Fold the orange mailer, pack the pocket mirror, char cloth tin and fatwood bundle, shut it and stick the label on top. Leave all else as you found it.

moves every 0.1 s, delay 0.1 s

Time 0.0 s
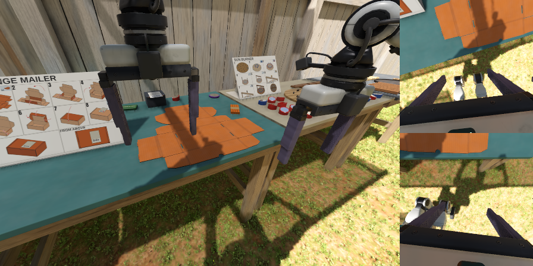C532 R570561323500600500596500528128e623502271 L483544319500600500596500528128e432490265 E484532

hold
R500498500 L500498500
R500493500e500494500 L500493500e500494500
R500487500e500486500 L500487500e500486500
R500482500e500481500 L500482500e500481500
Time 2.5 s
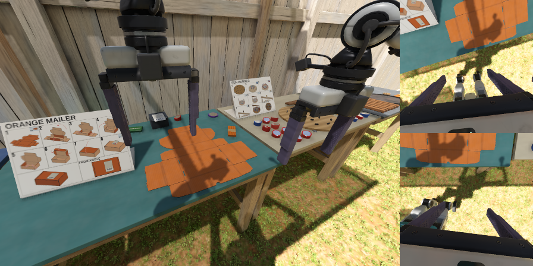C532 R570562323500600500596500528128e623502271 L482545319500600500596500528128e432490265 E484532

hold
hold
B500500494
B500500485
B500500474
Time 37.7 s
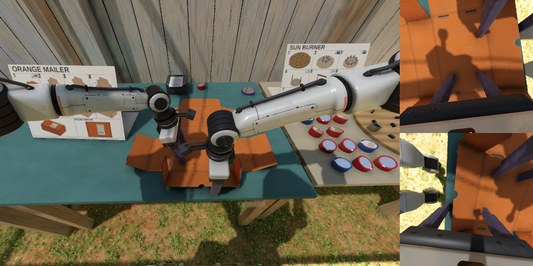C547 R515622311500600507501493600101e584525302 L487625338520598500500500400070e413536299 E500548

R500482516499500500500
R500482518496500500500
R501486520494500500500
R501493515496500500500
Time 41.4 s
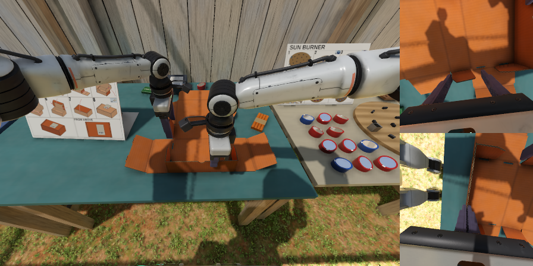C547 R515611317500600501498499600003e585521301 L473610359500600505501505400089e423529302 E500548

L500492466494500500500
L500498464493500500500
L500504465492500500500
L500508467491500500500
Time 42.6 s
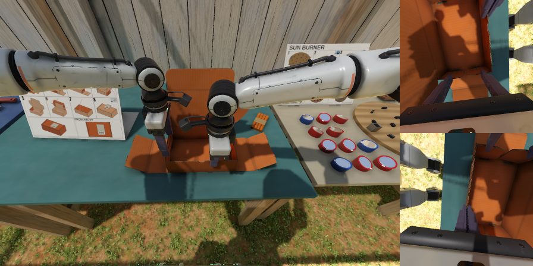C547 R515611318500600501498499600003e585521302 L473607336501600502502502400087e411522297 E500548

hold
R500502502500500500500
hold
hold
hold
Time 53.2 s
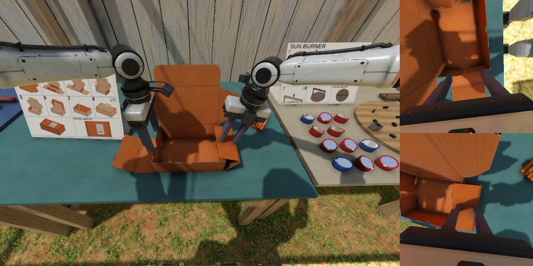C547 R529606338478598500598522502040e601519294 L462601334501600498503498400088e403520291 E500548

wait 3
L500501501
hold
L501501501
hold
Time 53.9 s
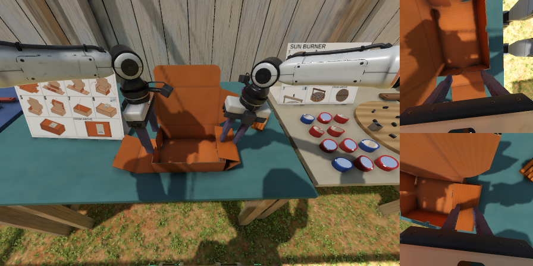C547 R529606338478598500598522502040e601519294 L462601334500600497503497400088e403520291 E500548

hold
hold
L499504507497500500500
L499507513496500500500
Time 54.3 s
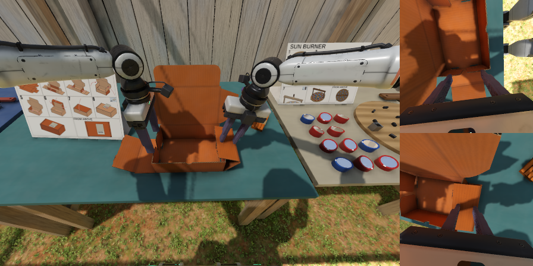C547 R529606338478598500598522502040e601519294 L462601334500600497503497400088e403520291 E500548

L499511508497500500500
L499513499
L500512493
L500513489
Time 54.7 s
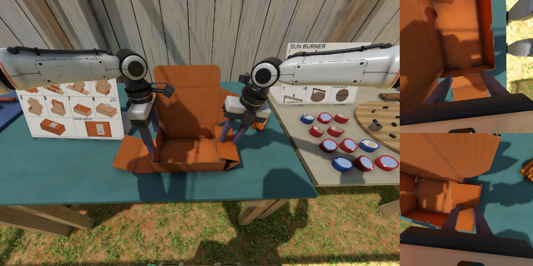C547 R529606339478598500598522502040e601519294 L462605337500600494503494400088e406523294 E500548

L499515491500500500500
L499515496501500500500
L500514499500500500500
hold
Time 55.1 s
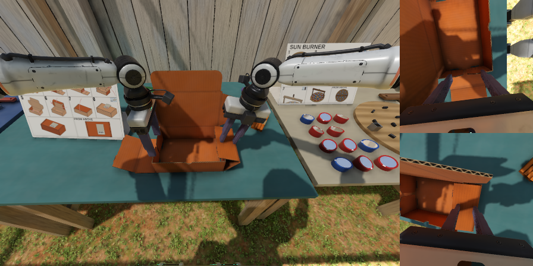C547 R529606339478598501598522502040e600519295 L462607335500600498503498400087e403523293 E500548

L499513498
hold
R503504500499500498530
R506504499
R510505498
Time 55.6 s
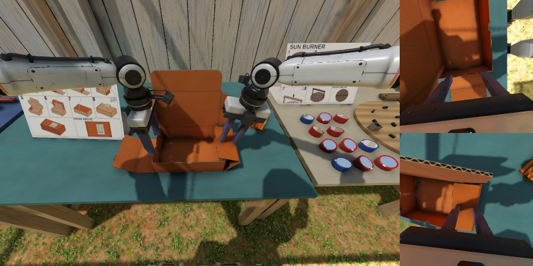C547 R529606339479598501598521502040e600519295 L462606335500600498503498400087e403523292 E500548

R512505497499499498500
R512505497
R507503498499499498500
hold
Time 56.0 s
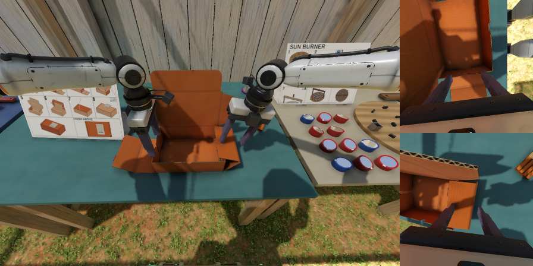C547 R533607338479598500598521502070e603520293 L462606335501600498503498400087e403523292 E500548

R502503500
hold
hold
hold
R501505501499500506500e510506495
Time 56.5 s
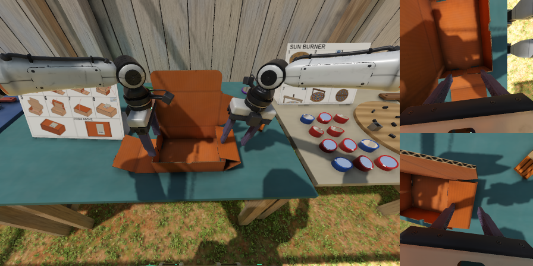C547 R533607338480598500598520502070e603519293 L462606335501600498503498400087e403523292 E500548

R500507500499500514500e521514489
R500507501499500519500
R498505501499499521500
R497502502500500519500
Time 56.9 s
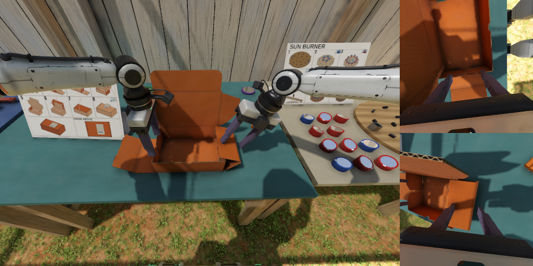C547 R533609337458591498591542502070e611525289 L462606335501600498503498400087e403523292 E500548

R497500502500500516500
R496499502500500514500
R496498502499500512500
R498499501499500507500
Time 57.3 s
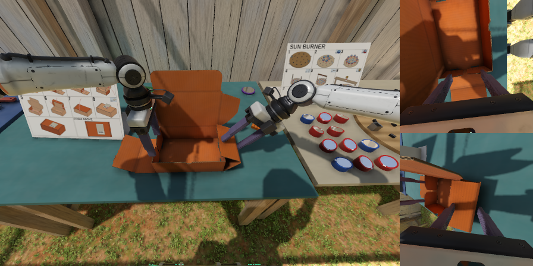C547 R531608337437578498578563502070e619535283 L462606335501600498503498400087e403523292 E500548

hold
R499501501
hold
hold
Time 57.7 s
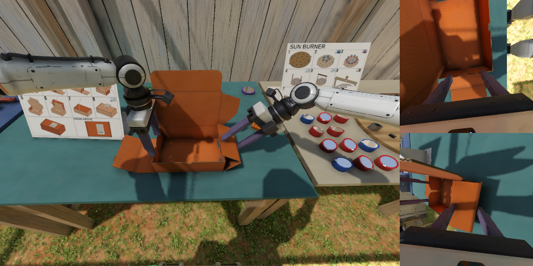C547 R531608337434575498575566502070e620537282 L462606335501600498503498400087e403523292 E500548

hold
hold
R500502501
hold
hold
R500501501
hold
R500501501500500500469
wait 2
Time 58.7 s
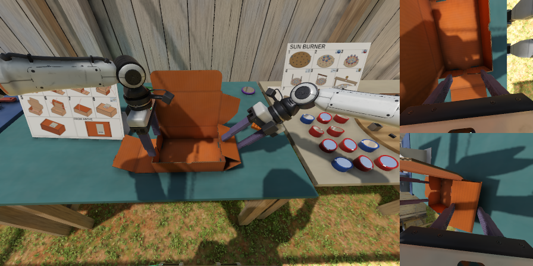C547 R531608337434575498575566502070e620537282 L462606335501600498503498400087e403523292 E500548

hold
hold
hold
hold
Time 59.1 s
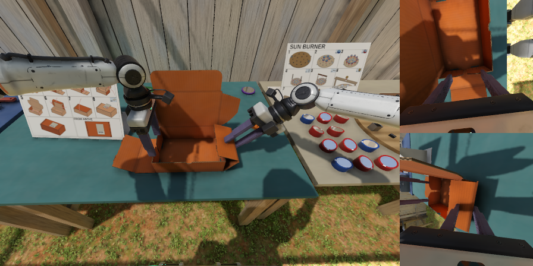C547 R531608337434575498575566502039e620537282 L462606335501600498503498400087e403523292 E500548

hold
R496500502
R489498503500501499500
R483497503500501498500e492491509
R481498502500500497500
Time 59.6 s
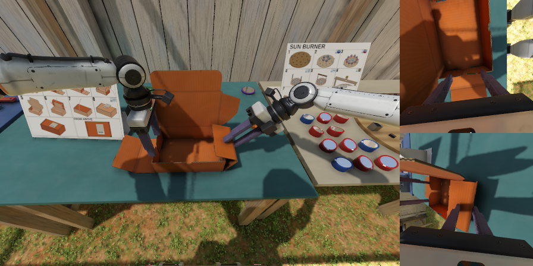C547 R529607337435576498576565502039e619537283 L462606335500600498503498400087e403523292 E500548

R482499501500500495500
R485501501500500494500
R490502501500500496500
hold
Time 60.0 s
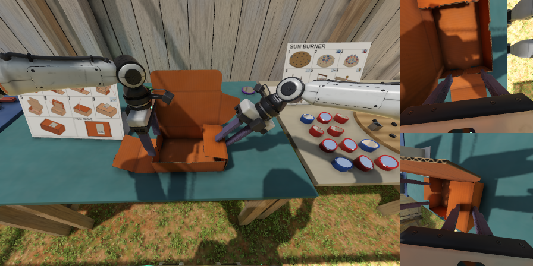C547 R522606337440580499580560502039e614532288 L462606335500600498503498400087e403523292 E500548

hold
R498504501500500494500
R497507501500500487500
R496508502500500484500
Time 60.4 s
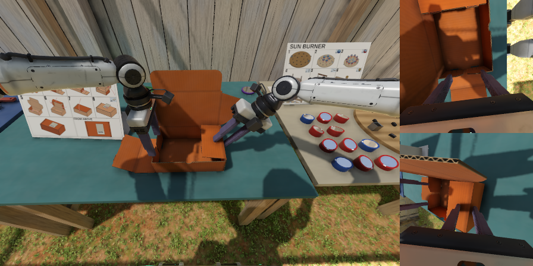C547 R521606337444583499583556502039e611530289 L462606335500600498503498400087e403523292 E500548

R496510502500500484500
R497511502500500483500e468481516
R497512501500500483500
R497513501500500484500
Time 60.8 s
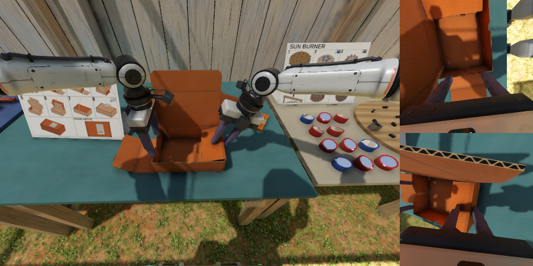C547 R520609338467594499594533502039e599522296 L462606335500600498503498400087e403523292 E500548

R497513501500501486500
R497514502500501487500
R498516502500500488500
R498515501500500491500
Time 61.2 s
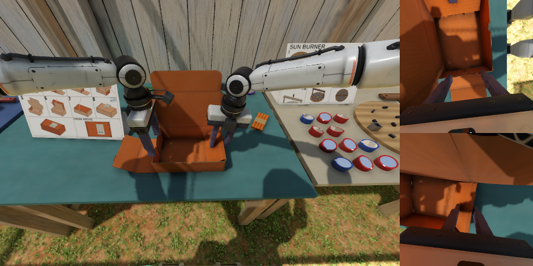C547 R520613338487599500599513502040e585518301 L462606335500600498503498400087e403523293 E500548

R499514500500500494500
R503511501
R507508501
R511504501e507497498
